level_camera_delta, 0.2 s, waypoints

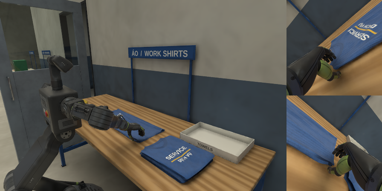R -63 574 1058, 21 96 18, 74 -28 62, 49, tips 15 15 125, 21 79 125, 4 78 125, -12 79 121, -28 81 109. L -473 591 1531, 24 95 21, -73 32 -61, 49, tips 15 -14 124, 21 -78 126, 4 -78 125, -13 -79 121, -28 -81 109. Base. Camera 619, -1 26 96, 100 3 0

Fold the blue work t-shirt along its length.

R501500500499500500499t500500500i500500500m500500500r499500501l500500500 L500499500500500500499t500500500i500500500m500500500r500500500l500500500 B500500500
